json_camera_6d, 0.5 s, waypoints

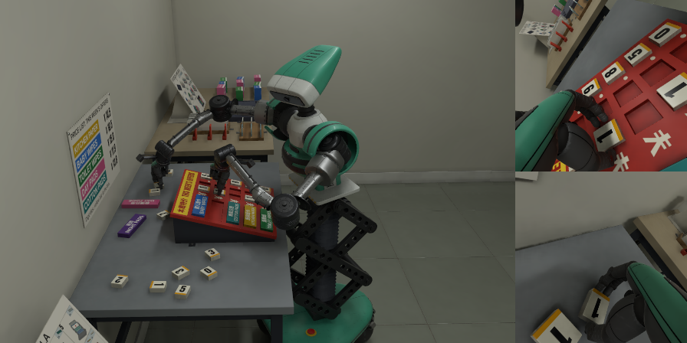R -437 53 2229, 2 92 40, -43 -35 83, 47, tips 15 16 124, 24 78 125, 6 78 125, -10 40 66, -22 39 59. L -147 68 1980, -23 89 39, 0 41 -91, 41, tips 14 -18 124, 24 -75 126, 6 -74 126, -10 -42 57, -22 -41 51. Base. Camera 967, -2 -91 -41
{"right": {"position": [-0.437, 0.053, 2.229], "rotation": [-0.901, 0.191, -0.389, -0.433, -0.354, 0.829], "gripper": 0.047, "thumb": [0.015, 0.016, 0.124], "index": [0.024, 0.078, 0.125], "middle": [0.006, 0.078, 0.125], "ring": [-0.010, 0.040, 0.066], "little": [-0.022, 0.039, 0.059]}, "left": {"position": [-0.147, 0.068, 1.980], "rotation": [0.973, 0.210, 0.094, 0.001, 0.405, -0.914], "gripper": 0.041, "thumb": [0.014, -0.018, 0.124], "index": [0.024, -0.075, 0.126], "middle": [0.006, -0.074, 0.126], "ring": [-0.010, -0.042, 0.057], "little": [-0.022, -0.041, 0.051]}, "base": [0.000, 0.000, 0.000]}

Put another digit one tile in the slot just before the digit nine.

{"right": {"position": [-0.437, 0.053, 2.229], "rotation": [-0.901, 0.190, -0.390, -0.433, -0.354, 0.829], "gripper": 0.027, "thumb": [0.016, 0.031, 0.122], "index": [0.023, 0.071, 0.125], "middle": [0.006, 0.071, 0.124], "ring": [-0.010, 0.040, 0.064], "little": [-0.021, 0.040, 0.057]}, "left": {"position": [-0.146, 0.055, 1.955], "rotation": [0.970, 0.161, 0.181, 0.098, 0.425, -0.900], "gripper": 0.057, "thumb": [0.015, -0.010, 0.124], "index": [0.024, -0.083, 0.126], "middle": [0.006, -0.083, 0.126], "ring": [-0.010, -0.041, 0.065], "little": [-0.021, -0.038, 0.058]}, "base": [0.000, 0.000, 0.000]}
